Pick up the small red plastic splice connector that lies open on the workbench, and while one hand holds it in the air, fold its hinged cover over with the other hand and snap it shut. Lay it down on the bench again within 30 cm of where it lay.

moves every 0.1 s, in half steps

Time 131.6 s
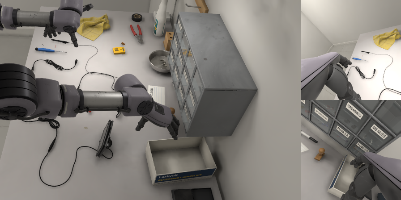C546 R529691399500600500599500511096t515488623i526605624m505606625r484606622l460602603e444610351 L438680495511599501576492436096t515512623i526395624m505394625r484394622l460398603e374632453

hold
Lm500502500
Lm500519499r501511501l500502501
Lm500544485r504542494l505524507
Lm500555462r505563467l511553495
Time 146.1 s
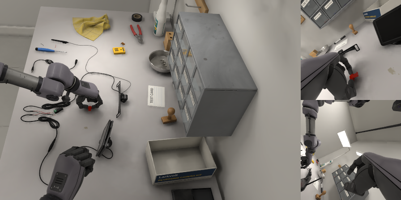C546 R480668351553549569489423563011t515528625i522564625m505544574r489540566l473538560e383644285 L467731451504600501406504467005t515469608i522442610m505455563r488458556l472460551e374648422

L496442497501502493500
L497416490497504490500
L497396479495508489500
L498394468490514489500
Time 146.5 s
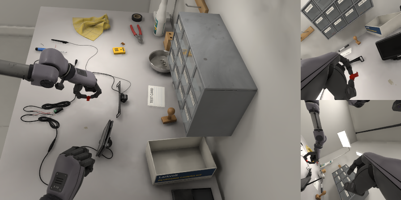C546 R479668351553549569489423563011t515528625i522564625m505544574r489540566l473538560e383644285 L467712448511599499405511471005t515469608i522442610m505455563r488458556l472460551e364646421

L503398454485518487500
L508406438481526487500
L513420425477532484500
L521434415475536481500
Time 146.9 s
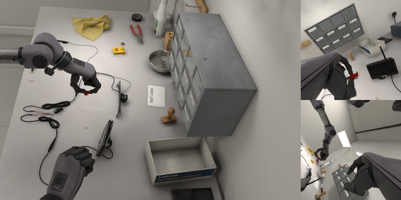C546 R480668351553549569489423563011t515528625i522564625m505544574r489540566l473538560e383644285 L469692433520596482402519489005t515469608i522442610m505455563r488458556l472460551e358645419

L529446407473540480500
R503502501 L537460405470538479500
R505504506 L542468402468536475500
R513508514 L549478403467534472500
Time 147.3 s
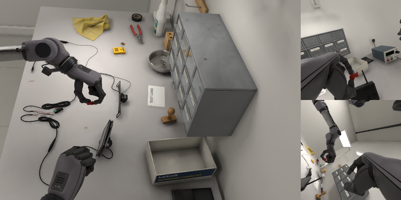C546 R480668352553549569489423563011t515528625i522564625m505544574r489540566l473538560e383645286 L477684411528586456407535510005t515469608i522442610m505455563r488458556l472460551e362646417

R522516523 L556484404464530471500
R532522534 L562490408463522473500
R538530542 L563494410462516476500t503490496r500499500
R540530541 L561498418466510481500
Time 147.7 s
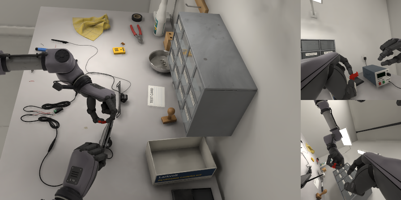C546 R488674359553548570489423562011t515528625i522564625m505544574r489540566l473538560e390647296 L490681390534565432417555511005t515469608i522442610m505455563r488457556l472460551e375648415

R534526539 L555500429475504485500
R524520526 L542502440484500490500
R513512514 L529502455491500495500
R504504505 L514502473
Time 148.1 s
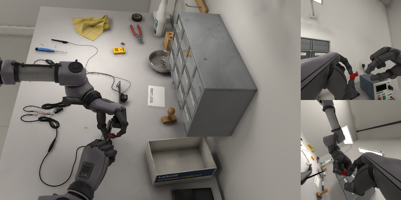C546 R492678364553549569489423563011t515528625i522564625m505544574r489540566l473538560e396648303 L499681378537555425421561506005t515469608i522442610m505455563r488457556l472460551e385648409

hold
hold
hold
R504504509498502496500
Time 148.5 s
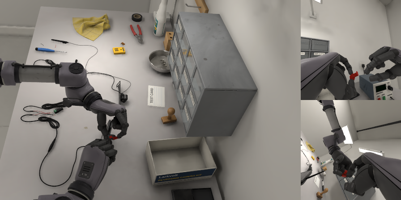C546 R492678364553549569489423563011t515528625i522564625m505544574r489540566l473538560e396648303 L499681377537555425421561506005t515469608i522442610m505455563r488457556l472460551e386648408

R507508519497502493500
R509508523499502494500
R509504518
R504498518499500498500
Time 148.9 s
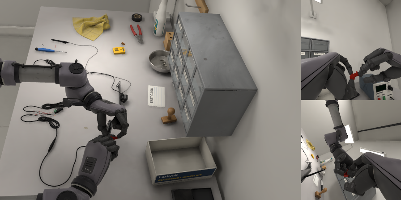C546 R494679369556547568487424564011t515528625i522564625m505544574r489540566l473538560e398648307 L499681377537555425421561506005t515469608i522442610m505455563r488457556l472460551e386648408

R500494518
R497494517
R497494517
R501496517
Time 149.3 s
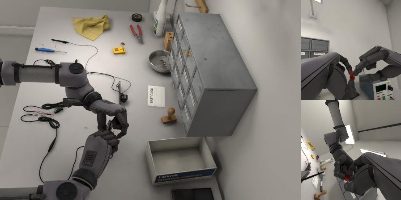C546 R494677373556547568487424564011t515528625i522564625m505544574r489540566l473538560e397648311 L499681377537555425421561506005t515469608i522442610m505455563r488457556l472460551e386648408

R504498518
R508502516
R511504515
R512504512
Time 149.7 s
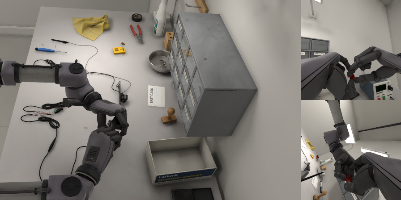C546 R496678376556547568487424564011t515528625i522564625m505544574r489540566l473538560e399648314 L499681377537555425421561506005t515469608i522442610m505455563r488457556l472460551e386648408

R510504511
hold
hold
Rt500503500
Rt500507500i499497501
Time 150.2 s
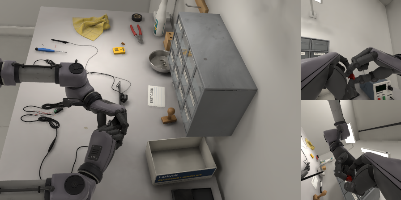C546 R497678377556547568487424564010t515529625i522564625m505544574r489540566l473538560e400648316 L499681377537555425421561506005t515469608i522442610m505455563r488457556l472460551e386648408

R502498499
Rt500506500i499495500
Rt500501499i499493499
Ri499493499
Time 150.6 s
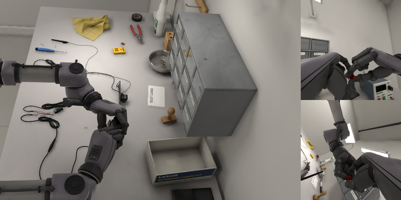C546 R497678377556547568487424564003t515534625i522559626m505544574r489540566l473538560e400648315 L499681377537555425421561506005t515469608i522442610m505455563r488457556l472460551e386648408

Rt500504499i500498499
Rt502517495i499488495m500500498r500500498l500500498
Rt503529489i498478489m500500497r500500497
Rt505535483i498470483m500500497l500500497
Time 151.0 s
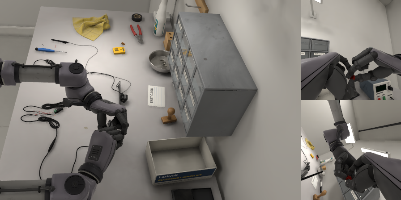C546 R497678377556547568487424564000t514535624i521557625m505544573r489540565l473538559e400648315 L499681377537555425421561506005t516469608i522442610m505455563r488457556l472460551e386648408

Rm500500497r500500497
Rt507532484m500500497r500500497l500500498
R501498502i498474485m500500497l500500498 L500504500500500500500
Rm500500497r500500497l500500498
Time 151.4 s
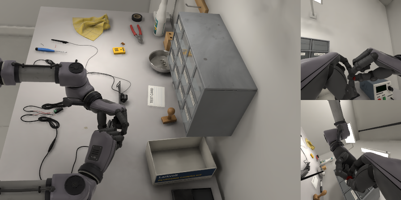C546 R497678377556548568487424564000t512538623i521554624m505544569r489540561l473538556e401648315 L499680378537555425421561506005t516469608i522442610m505455563r488457556l472460551e386648409

R501498502m500500497l500500498
Rm500500497r500501497l500501498
R501498502
Rt509531484m500500497r500501498l500501498
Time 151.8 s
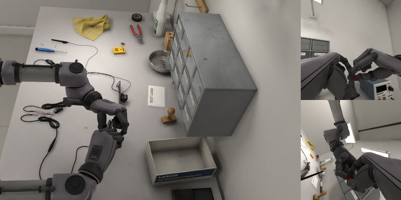C546 R497678377556547568487424564000t512538623i521554624m505544565r488541557l473539553e401648316 L499680378537555425421561506005t516469608i522442610m505455563r488457556l472460551e386648409

R501500502
hold
Rm500501499r500502499l500501499
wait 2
Rt505517494i499486494
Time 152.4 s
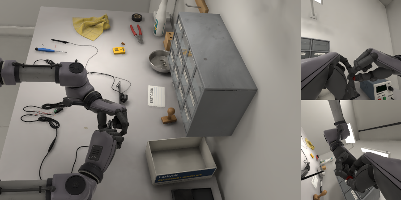C546 R497679377556547568487424564000t512538623i521554624m505545562r488543556l472540551e401648316 L499680378537555425421561506005t516469608i522442610m505455563r488457556l472460551e386648409

Rt500499500i500499500m500499500r500499501l500499500
Ri500501500
R501500502
Rt500501499
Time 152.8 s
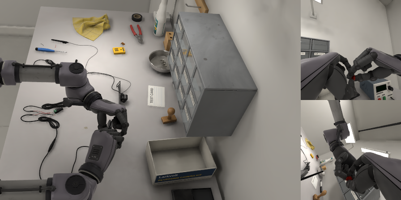C546 R497678378556547568487424564000t512535624i521555624m505544562r488542557l473539551e401648316 L499681378537555425421561506005t515468608i522442610m505455563r488457556l472460551e386648409

Rt500501499i500502500
Rt500497499i500505500m500500501l500500501
Rt502493500i501508501m500499506r500499504l500499504
Rt503493500m500498507r500499505l500499505
Rt503496501m500499507r500499505l500499505
